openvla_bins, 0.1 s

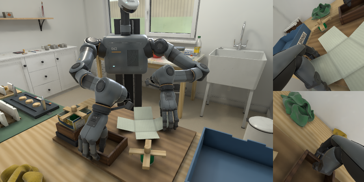R -131 212 563, 1 91 40, -45 36 -81, 13, tips 16 29 124, 25 59 125, 6 59 125, -14 58 121. L 129 138 760, 2 92 40, -6 -40 91, 92, tips 17 10 122, 28 -99 125, 6 -98 125, -17 -96 120. Camera 467, -1 -92 -40

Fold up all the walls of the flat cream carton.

128 120 128 127 129 127 57 128 127 128 128 128 128 128 128 128 128 128 128 128 122 125 128 129 130 255 128 133 126 128 124 126 128 124 126 128 124 126
